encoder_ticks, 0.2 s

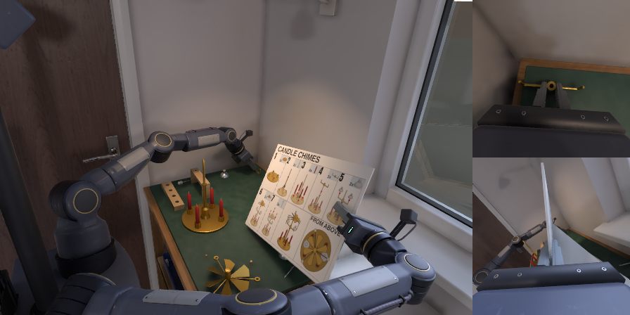R joints 37 60 48 48 32 81 -67, 646 -216 274, 18 98 1, 86 -16 -49, 3. L joints 28 74 36 21 -42 48 -20, 784 457 35, 60 0 -80, 0 -100 0, 17. Torso joints 498. Base. Camera 133 -667 717, 40 80 -44, 90 -44 2
2472,2726,2589,2594,2407,2974,1281,3,2367,2884,2462,2285,1568,2599,1822,17,498,0,0,2048

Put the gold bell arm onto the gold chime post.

2474,2728,2592,2596,2412,2974,1280,0,2364,2868,2460,2292,1569,2609,1829,10,499,0,0,2048
